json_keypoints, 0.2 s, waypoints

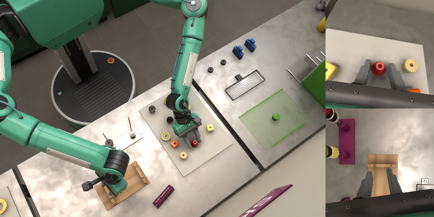R 755 -266 913, 2 -34 -94, -100 -8 1, 30. L 812 121 812, 70 -7 -71, -10 -99 0, 39. Base. Camera 956 -197 1936, -29 26 -92, 63 78 2
{"right": {"points": [752.4, -224.6, 1025.3, 779.8, -263.8, 912.4, 730.1, -267.7, 912.7]}, "left": {"points": [727.2, 129.0, 897.1, 808.5, 91.4, 812.0, 814.5, 149.9, 812.3]}, "base": [0.0, 0.0, 0.000]}

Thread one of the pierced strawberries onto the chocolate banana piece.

{"right": {"points": [752.2, -223.8, 1024.9, 779.9, -263.5, 912.3, 730.2, -267.5, 912.5]}, "left": {"points": [727.5, 128.9, 897.7, 808.7, 93.6, 812.2, 814.2, 147.6, 812.4]}, "base": [-0.5, 0.7, 0.000]}
